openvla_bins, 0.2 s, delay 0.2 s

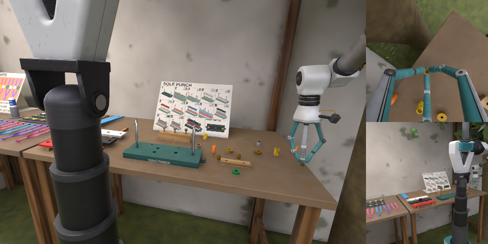R 436 138 660, 7 97 25, -99 4 13, 9, tips 0 -11 199, 10 5 199, -9 5 199. Base. Camera 351, 4 -96 -29

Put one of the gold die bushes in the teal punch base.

87 109 129 128 101 121 0 128 128 128 128 128 128 128 128 128 128 128 128
